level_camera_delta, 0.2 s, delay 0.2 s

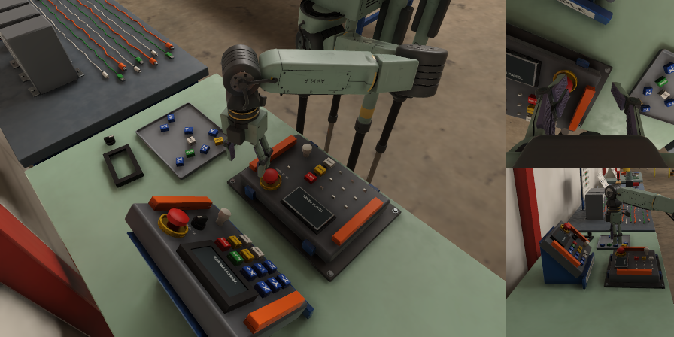R -33 598 518, 0 100 0, -89 0 46, 74. Base. Camera 716, -3 77 63, 100 3 0

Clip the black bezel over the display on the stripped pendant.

R433499516499408501514 B500500500
